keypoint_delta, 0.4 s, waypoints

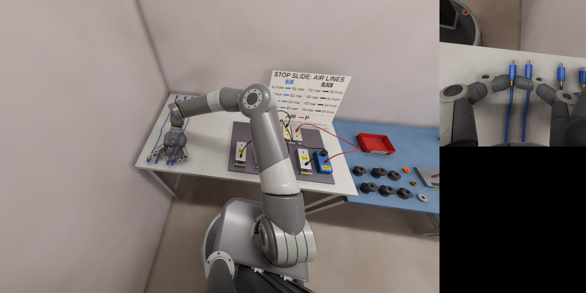R -253 717 369, -21 81 -55, -98 -16 13, 5, tips 0 -16 158, 30 118 162, 0 13 161, -30 118 162. Base. Head 13 57. Camera 1546, 0 84 54, 100 0 0

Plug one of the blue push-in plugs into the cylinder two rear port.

R501478500494500501504501500t500513492i500488509m500478486r500487508 B500500500
